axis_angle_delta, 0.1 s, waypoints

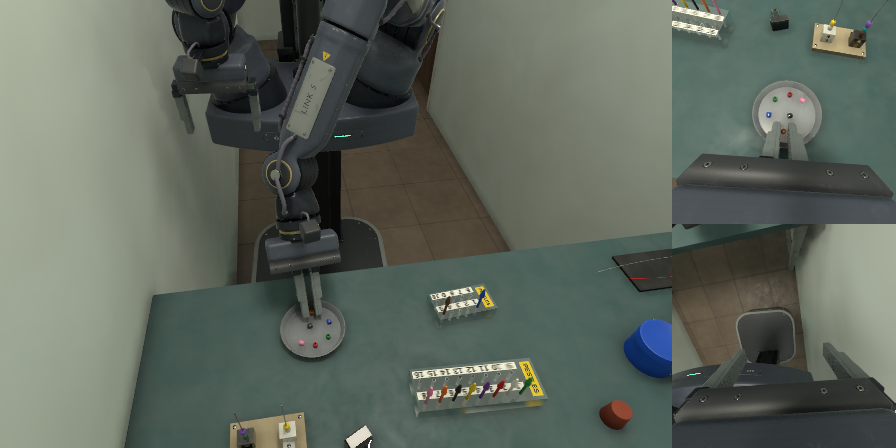R 260 -165 187, 0 0 -100, 0 -100 0, 110. L 553 -20 20, 56 9 -83, 16 -99 0, 10. Camera 936 -3 599, -70 5 -71, 7 100 0

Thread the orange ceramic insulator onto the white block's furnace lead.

right position: 0.0 0.0 0.0; rotation: -0.16 -0.99 0.05 0.1
left position: 0.0 0.0 0.0; rotation: 0.07 -0.99 0.12 0.8; gripper: 0.4
